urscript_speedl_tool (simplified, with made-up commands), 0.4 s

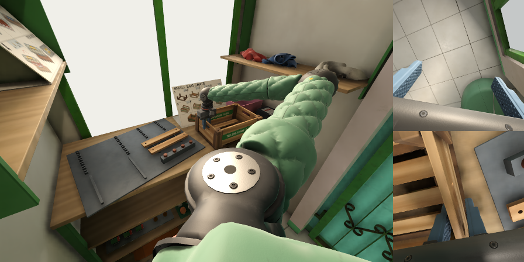R 63 560 871, 1 100 0, -87 1 -49, 22. L -529 607 -407, -11 98 -14, 7 15 99, 110. Base. Head -72 34. Camera 658, 0 56 83, 100 0 0

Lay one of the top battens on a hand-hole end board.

right: speedl(in_tool([-0.001, 0.005, -0.100, -0.02, -0.01, -0.03]), a=5)
right: rq_move(111)
left: speedl(in_tool([-0.001, 0.000, -0.001, 0.00, 0.00, 0.00]), a=5)
left: rq_move(0)
set_base([0.000, 0.000, 0.000])
set_head([0.00, 0.00])
